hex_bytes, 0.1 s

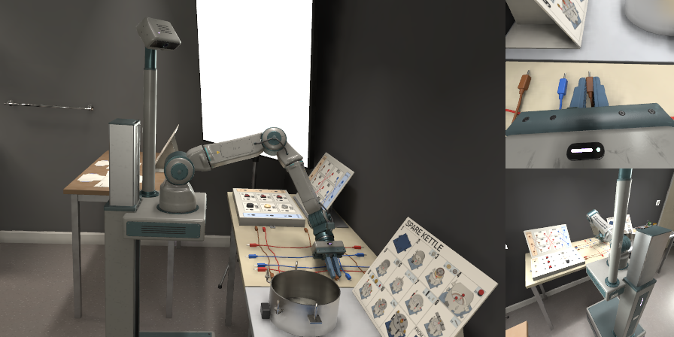R 335 668 1328, 20 58 -79, -97 0 -24, 11. Base. Camera 683, 2 23 97, 100 -7 0

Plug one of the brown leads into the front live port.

8417FD7A07E87F080FFFC800800800
